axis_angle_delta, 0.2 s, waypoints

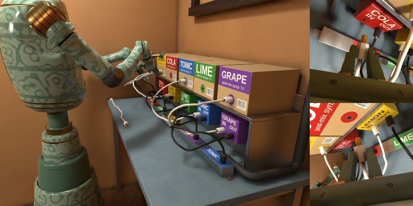R 560 83 1061, 56 46 -69, -14 -77 -62, 20. L 557 345 988, 54 -24 -80, 14 -92 37, 20. Base. Camera 152 -1134 1253, 29 91 -28, 95 -31 -1

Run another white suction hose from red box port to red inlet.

right position: 2.5 0.4 -0.6; rotation: 0.57 -0.41 0.71 5.9; gripper: 0.0
left position: 2.6 -1.1 -3.3; rotation: -0.28 -0.21 -0.94 5.0; gripper: 0.0
base: 0.0 0.0 0.0
